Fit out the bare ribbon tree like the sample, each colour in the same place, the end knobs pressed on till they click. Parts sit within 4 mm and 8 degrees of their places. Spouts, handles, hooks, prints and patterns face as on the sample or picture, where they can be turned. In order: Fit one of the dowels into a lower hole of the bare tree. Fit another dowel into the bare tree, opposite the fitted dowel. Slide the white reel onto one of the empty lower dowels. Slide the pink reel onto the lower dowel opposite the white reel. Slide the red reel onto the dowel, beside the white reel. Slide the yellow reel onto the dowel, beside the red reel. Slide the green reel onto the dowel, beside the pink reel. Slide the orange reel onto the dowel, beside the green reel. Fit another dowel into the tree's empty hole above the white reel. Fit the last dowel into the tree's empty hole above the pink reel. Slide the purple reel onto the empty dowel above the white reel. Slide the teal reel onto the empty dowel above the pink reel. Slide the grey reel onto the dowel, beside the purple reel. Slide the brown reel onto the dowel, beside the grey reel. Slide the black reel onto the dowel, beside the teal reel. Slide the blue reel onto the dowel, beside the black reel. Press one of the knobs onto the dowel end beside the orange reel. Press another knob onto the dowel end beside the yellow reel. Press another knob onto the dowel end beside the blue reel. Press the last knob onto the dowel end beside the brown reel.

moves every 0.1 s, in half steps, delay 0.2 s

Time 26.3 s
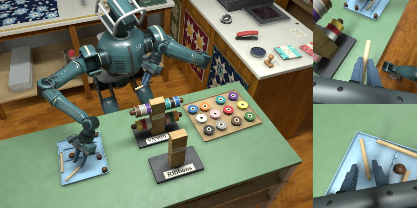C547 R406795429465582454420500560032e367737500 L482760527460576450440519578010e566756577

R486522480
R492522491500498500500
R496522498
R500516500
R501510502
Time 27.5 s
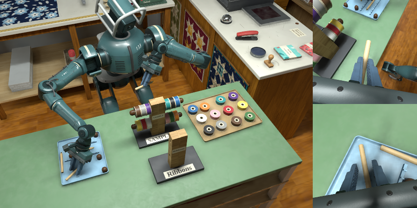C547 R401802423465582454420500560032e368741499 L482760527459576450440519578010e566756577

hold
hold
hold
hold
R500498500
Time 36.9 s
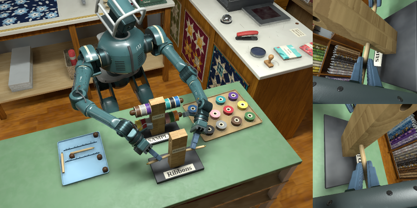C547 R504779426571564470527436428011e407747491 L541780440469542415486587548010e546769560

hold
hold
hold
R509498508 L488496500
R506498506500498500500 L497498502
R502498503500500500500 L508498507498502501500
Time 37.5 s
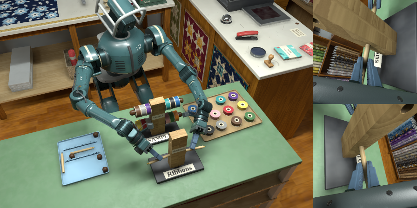C547 R504779426571563470527436428011e407747491 L540780440468542415486586548010e545768559

R499498503 L519498510500498500500
R498498501500500500500 L527498510
L528500509
L524500505
hold
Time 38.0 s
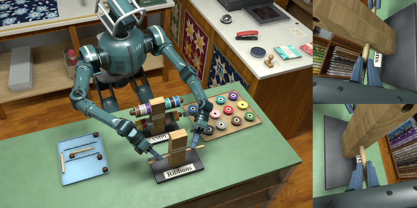C547 R504779427571563470526436428011e407747491 L541780440467542416486586548010e546768560

L507500500
L494500497
L491502496
L498502497
L497502495
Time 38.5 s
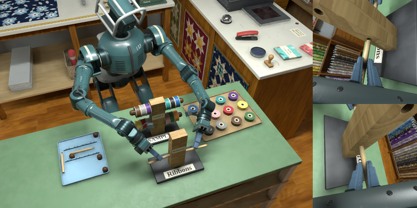C547 R504779427571564470526436428011e407747491 L543780440468542415486586548010e546768560

L497502495
L495500496
L493500495
L490498499
L488498500
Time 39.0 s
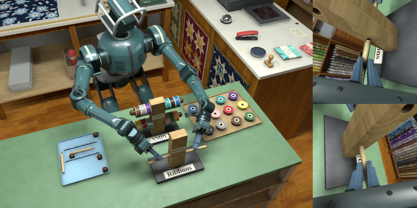C547 R504779427571564470527436428011e407747491 L543781440468542415486586548010e545767559

hold
L488498500
hold
hold
R503498505 L483498498
R508498507501498497500 L478496499499506503500
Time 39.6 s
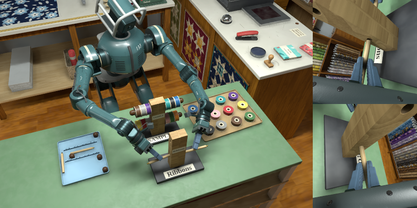C547 R504779427571564470527436428011e407747491 L543781440469542415486587548010e546768560

R514498508501496497500 L477496497499508503500
R519496512 L475496496
R520496514501496497500
hold
hold
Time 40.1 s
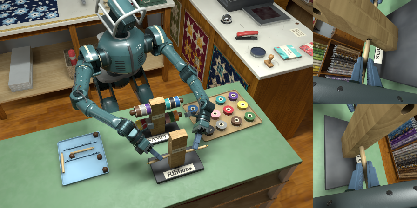C547 R505779427571564469527436428011e408747491 L543781440469543415486586548010e546768559

R510498510 L481496499
R507498508501498497500 L489496502
R503498505 L499496505498504501500
R499498503 L507496508500500500500
R499498503500500500500 L508498509
R499498503500500500500 L505500509
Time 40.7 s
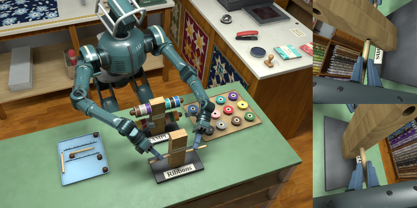C547 R505779427571564469527436428011e408747491 L543780440467542415486587548010e546768560

R499498503 L499500505
L497500502
L493500500
L492500498
L494500497
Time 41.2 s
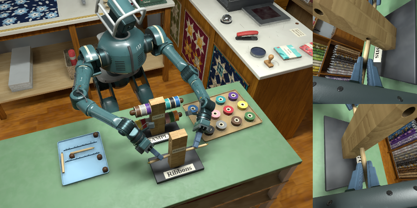C547 R505779427571564469527436428011e408747491 L544780442468542415486586548010e548769561

L497500495
L497502495
R499498503 L497502495
L495500496
L493500495
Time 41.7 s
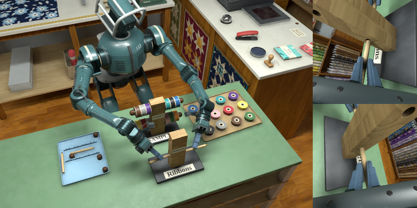C547 R505779427571564469527436428011e408747491 L543781441468542415486586548010e547768560

L492500498
L488498500
hold
hold
R505498504 L485498497498504501500
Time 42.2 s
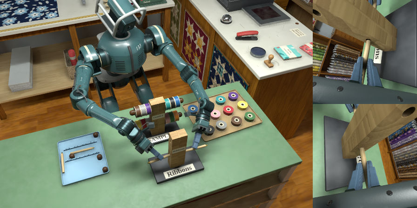C547 R505779427571564469526436428011e408747491 L543781441469543415486586548010e547769561

R508498507501498497500 L479498496498506501500
R515496510502496496500 L476498495499506503500
R519496512 L475496496499506503500
R520496514
R516496512500496496500
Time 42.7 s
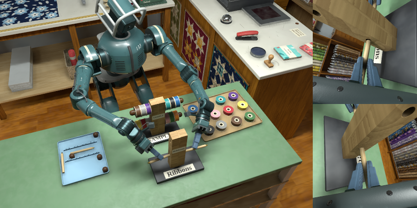C547 R505779427571564470527436428011e408747491 L543781441469542415486586548010e547768560

hold
hold
R509496508501496497500 L480498498
R507496508 L488498500
R503496505502498499500 L498496504499502503500
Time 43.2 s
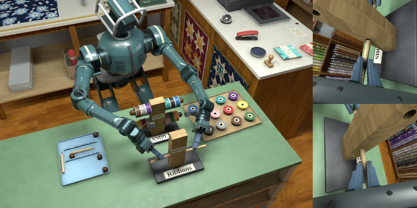C547 R506779427571563469526436428011e408747491 L543781441469542415486587548010e547768560

R499498503500500500500 L508496507500500500500
L510494506
L508494502
L499494498
L495498499
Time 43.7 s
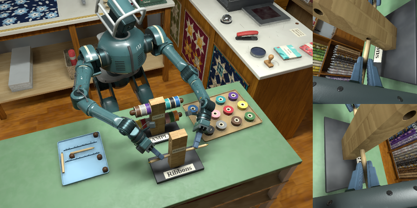C547 R506779427571564469527436428011e408747491 L544780441468542415486587548010e547768561

R499498503 L493500500
L492500498
L495500496
L497500495
L498500497
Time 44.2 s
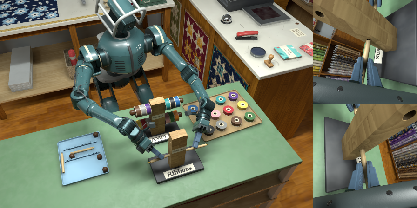C547 R506779427571564469527436428011e408747491 L543780441468542415486587548010e547768561

L497502495
L496502493
L494500494
L492498498
L488496500
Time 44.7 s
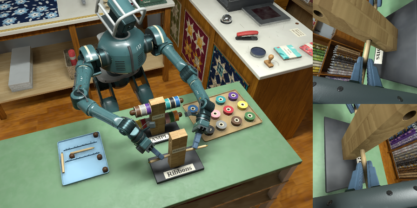C547 R506779427571564469527436428011e408747491 L543780440468542415486587548010e546767560

hold
hold
R503498505e502496499 L485496497499504503500
R508498507501498497500e504494500 L479496496
R515496510502496496500 L476496495499506503500
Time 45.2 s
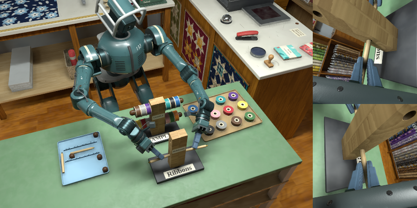C547 R506779427571564469527436428011e408747491 L543780440469542415486586548010e547768560

R519496512
R520496514 L485494497
R519496512500496496500
R516496512
hold
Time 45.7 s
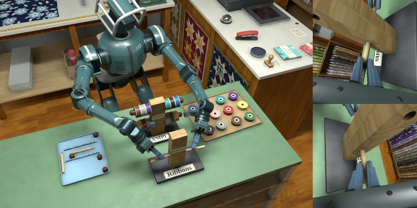C547 R506779428571564469526436428011e409746491 L541780440467543416487586549010e546767559

hold
R508496509 L490494499498502501500
R501496506501496497500 L493494500
R491498501 L496494500498500501500
R481500495500498500500 L499496503498498501500
R471502489 L501496502
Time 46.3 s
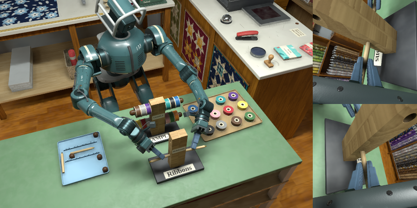C547 R507779428572563470527436428011e409746491 L541780440467543416487586549010e546767559

R463502484499504503500
R466500485
R475498489
R482498492
R491496496
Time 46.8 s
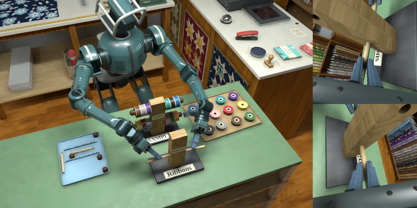C547 R502778426572563470527436428011e405747491 L541780440468542415486586549010e546768560

R504498502
R508500502
R507502500
R503504498
R502504499
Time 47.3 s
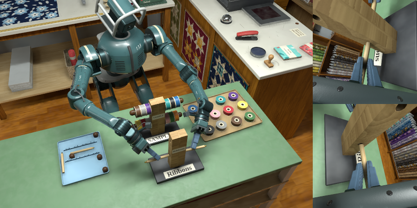C547 R502778426571563469526436428011e405746491 L541780440468543415486586549010e546768560

R502504499
R504502500
R505500501
R506498506 L500496500498500501500
R507496508
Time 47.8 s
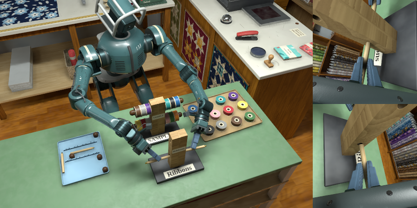C547 R502779426571563469526436428011e406747491 L541780440468543415487586549010e546768560

hold
hold
R512496509501496497500 L496496500
R516494512501494497500 L490496499498502501500
R520494514 L484496496498504504500
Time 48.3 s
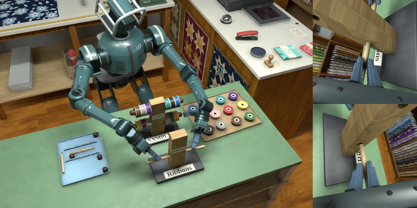C547 R502779426570564469526436428011e406746491 L541780440468543415487586549010e546768560

R520494514501494495500 L476496495
R521494516501494495500 L476496495
hold
R521494516
hold
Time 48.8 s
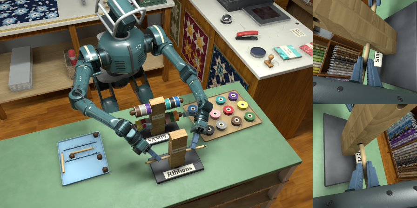C547 R502779426571564469527436428011e406746491 L541780440468543415487586549010e546768560

hold
R514496513 L487496498
R509496511501496497500 L494496501
R500496507 L505496504498502501500
R490496503500498500500 L517496509498500501500
R487498501500500500500 L521496513
R491500501 L523498512500496500500
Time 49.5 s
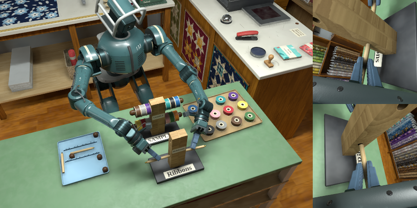C547 R501778426571563470527436428011e405747491 L541780440466542416488587548010e546767560

L520500511
R502500503
R505500504 L510500506
R509500504 L506502503
R508500502 L504502500
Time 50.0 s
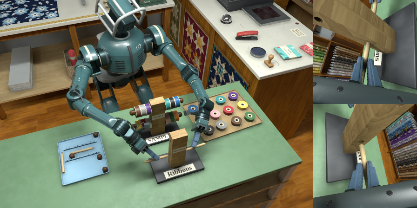C547 R501778427571563470527436428011e404746491 L542779441467542415487587548010e548768561

R504502500 L504504500
R503504498 L505504497
R503504498 L504506495
R504502500 L501506495
R504500500 L500504496
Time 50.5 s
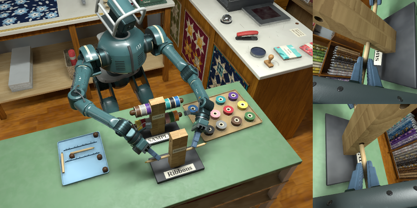C547 R502779427571563470527436428011e405747491 L542779441467542415487587548010e547768561

R504498502 L496502498
R505498504 L495502499
hold
L495502499
hold
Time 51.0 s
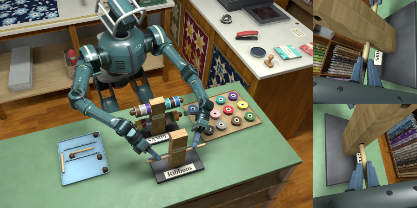C547 R502779427571564469527436428011e406747491 L542779441468543415487587548010e547768561

hold
R511496507501498497500 L486502496499502503500
R516496512501496497500 L481500495499504503500
R519496512 L479500496499504503500
R520496514501496495500 L479500496
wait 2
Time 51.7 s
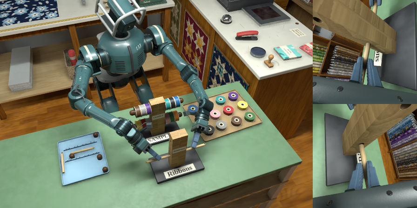C547 R502779427570564469527436428011e406746491 L541780441468542415487587548010e547768560

hold
R515496510 L487500498
R509496508501496497500 L491500501499502503500
R500496504 L496500500499500503500
R491496501500498500500 L498500501500498500500
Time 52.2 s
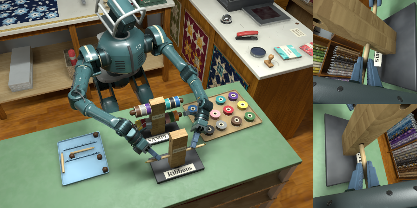C547 R502779427571564470526436428011e405747491 L541780441467542415487587548010e547768560

R487496498500500500500 L501500502
R489494497
R496494500
R499496503
R504498502
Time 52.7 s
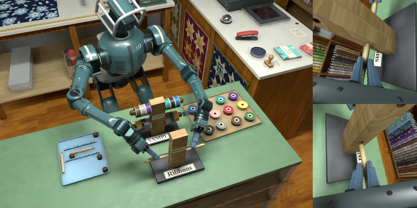C547 R501778427571563470527436428011e404746491 L541780441468543415487587548010e547768561

R506500503
R507500500
R506502499
R503504498
R503504498
